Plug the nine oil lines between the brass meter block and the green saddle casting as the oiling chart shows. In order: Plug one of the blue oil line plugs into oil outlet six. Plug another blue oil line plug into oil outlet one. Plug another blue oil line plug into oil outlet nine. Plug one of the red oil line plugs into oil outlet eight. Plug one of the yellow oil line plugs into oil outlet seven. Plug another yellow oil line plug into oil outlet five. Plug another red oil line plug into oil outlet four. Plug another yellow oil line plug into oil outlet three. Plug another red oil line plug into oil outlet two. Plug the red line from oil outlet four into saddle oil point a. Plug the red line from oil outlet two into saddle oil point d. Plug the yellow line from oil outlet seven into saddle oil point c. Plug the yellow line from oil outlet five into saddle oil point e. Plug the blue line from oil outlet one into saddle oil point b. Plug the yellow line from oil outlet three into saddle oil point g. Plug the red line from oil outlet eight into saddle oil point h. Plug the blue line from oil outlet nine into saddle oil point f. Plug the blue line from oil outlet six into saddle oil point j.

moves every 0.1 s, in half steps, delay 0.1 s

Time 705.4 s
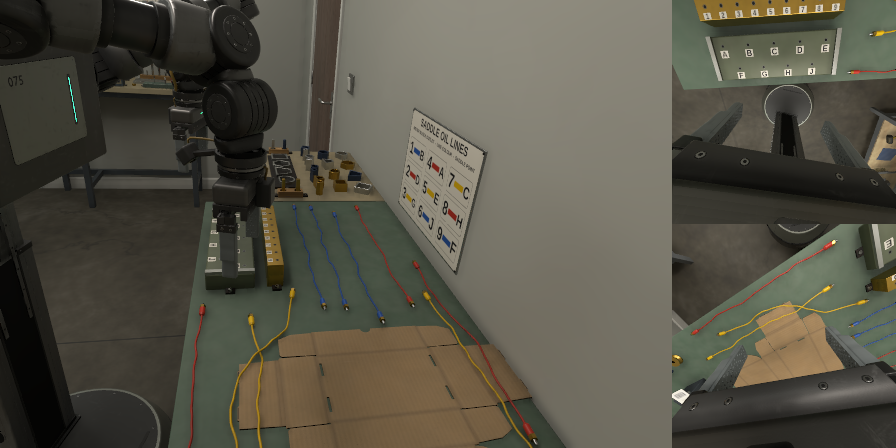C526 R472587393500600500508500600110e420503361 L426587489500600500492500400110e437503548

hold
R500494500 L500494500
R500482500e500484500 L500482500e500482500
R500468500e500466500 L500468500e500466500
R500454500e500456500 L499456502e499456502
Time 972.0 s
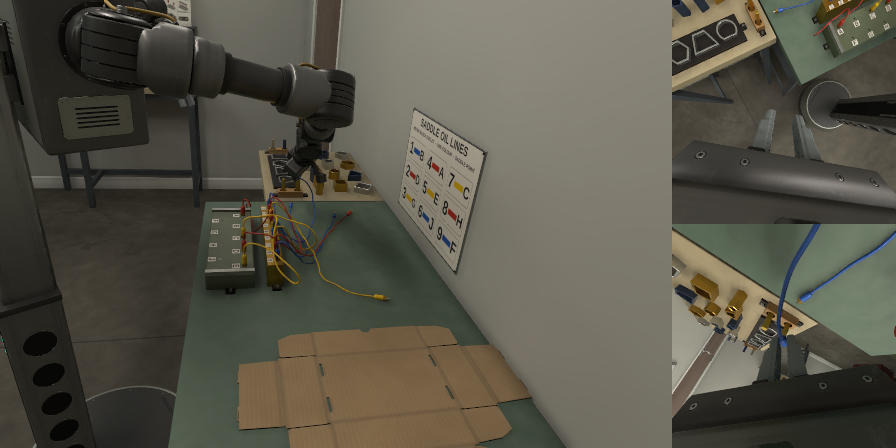C526 R478621574481572566448550431010e500540474 L388581604536591481453500412026e302504619

R461466492514440460500e499450517
R462466493514442460500
R464466494515442461500
R467472494514448465500
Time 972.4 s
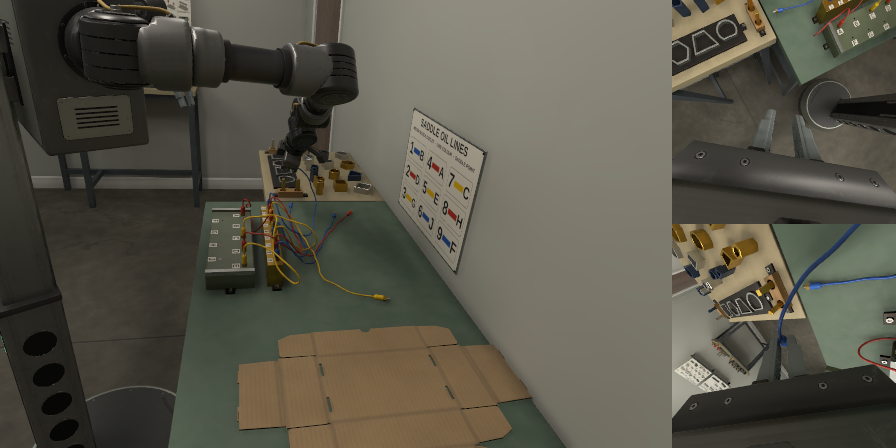C526 R469613573474573563500565424010e500529477 L388581604536591481453500412026e302504619

R471476495515456471500
R478482496512466479500
R485486496507476485500
R492492497505486491500
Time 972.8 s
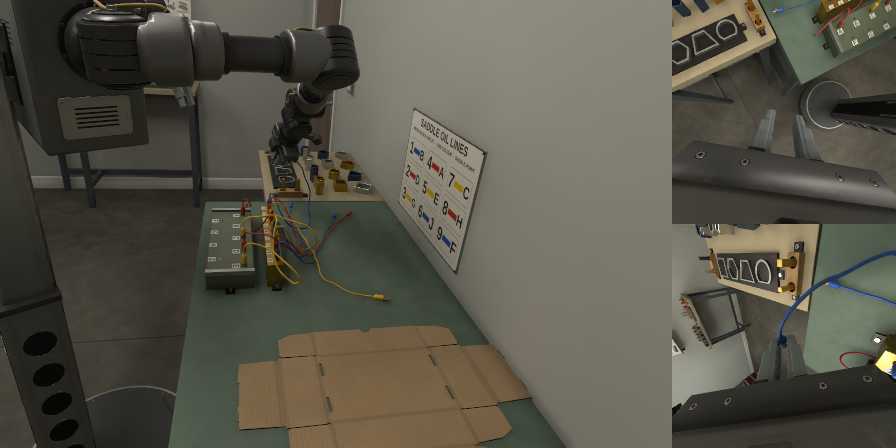C526 R463608572470573561539568438010e500522479 L388581604536591481453500412026e302504619

R496496499504492495500
hold
hold
hold
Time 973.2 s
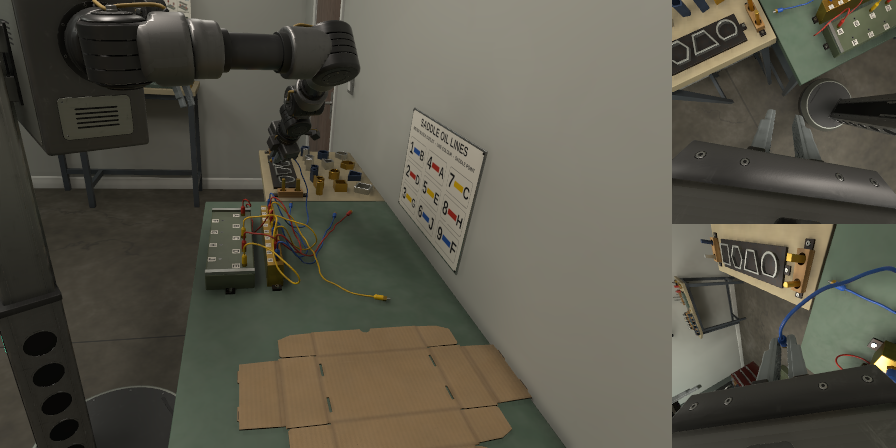C526 R462607571469573561547568443010e499521479 L388581604536591481453500412026e302504619

B500500497
B500500487
B500500473
R504500495 L504500498 B500500459
B500500447
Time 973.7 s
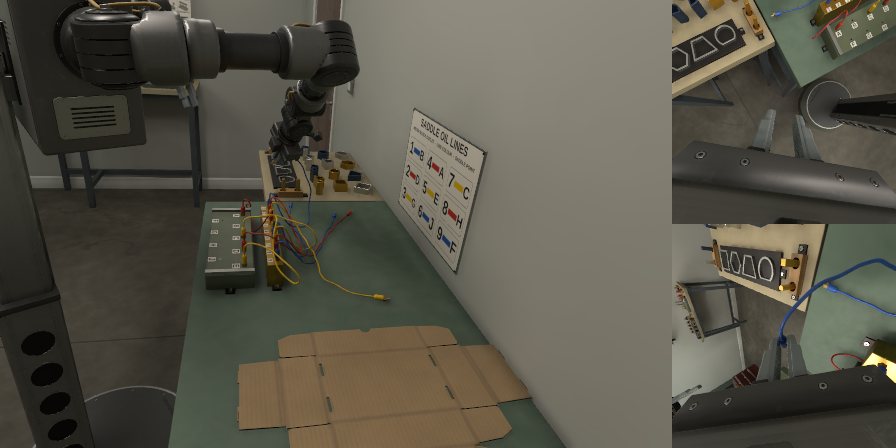C526 R465607568471573562545567441010e500521474 L393581603535591479449500414026e308504622

L507498495 B500500437
R502498497 B500500431
B500500428
B500500428
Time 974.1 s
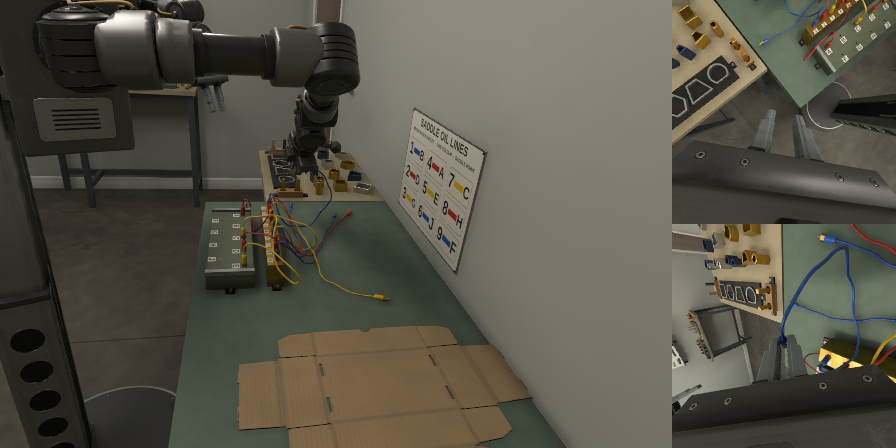C526 R482607546483573566533568434010e498521448 L417581594531591473435500424026e337504629

R498500499 B500500431
B500500435
B500500445
B500500456
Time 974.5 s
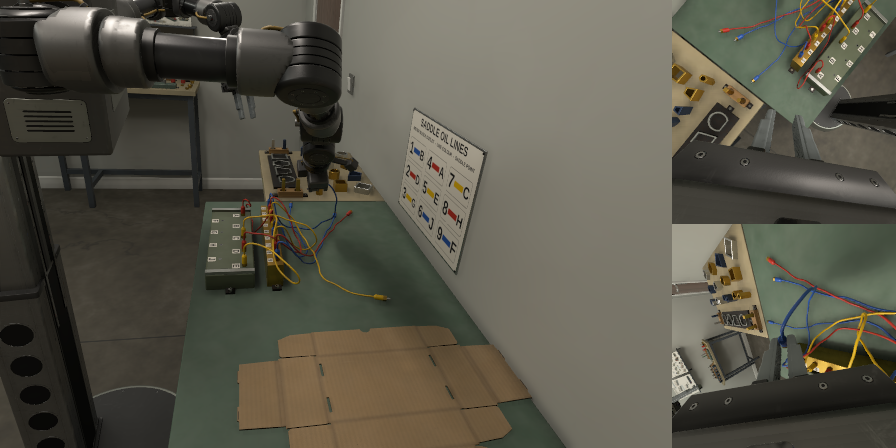C526 R495607518497573569518568429010e490521419 L442581579524591468420500440026e372504630

R498498503 L498500503 B500500468
R496498505 L496500505 B500500482
hold
R498500506 L496500505
